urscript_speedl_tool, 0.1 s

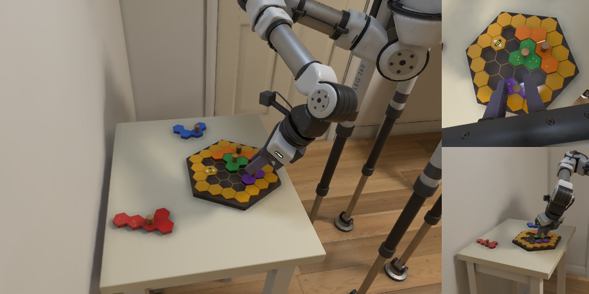R 93 482 535, -49 84 21, 40 1 92, 26. Camera 1390, 3 63 77, 100 -4 0

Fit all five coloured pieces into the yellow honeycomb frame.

speedl(in_tool([0.154, 0.068, -0.024, -0.04, 0.00, 0.07]), a=5)
rq_move(163)
